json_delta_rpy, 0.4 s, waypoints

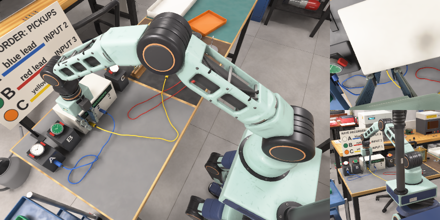R 641 129 59, 0 0 -100, 0 -100 0, 28. Base. Camera 171 332 745, 29 -47 -83, -87 -48 -3

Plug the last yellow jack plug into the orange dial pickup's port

{"arm": {"position": {"x": -28.4, "y": -31.9, "z": 38.9}, "rotation": {"roll": 0.0, "pitch": -0.1, "yaw": -6.6}}, "base": {"forward": -0.3, "left": -0.1, "turn_left": 0.0}}
